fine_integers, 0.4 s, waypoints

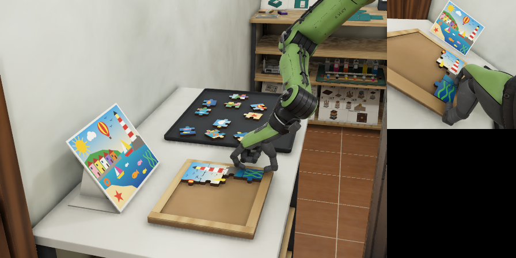R 274 -446 21, 4 1 -100, 6 -100 -1, 30, tips 16 16 107, 16 79 108, 6 43 74, -10 40 66. Base. Camera 1331 -210 623, -85 -33 -40, -34 94 -3
27437,-44581,2140,-31285,-978,-641,3038,1623,1551,10735,1607,7866,10792,635,4312,7361,-974,3996,6553,0,0,0

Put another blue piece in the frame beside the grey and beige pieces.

27423,-44512,10135,-31274,-978,-562,3062,1633,1586,10765,1606,7835,10790,637,4316,7377,-972,3987,6612,2,0,3
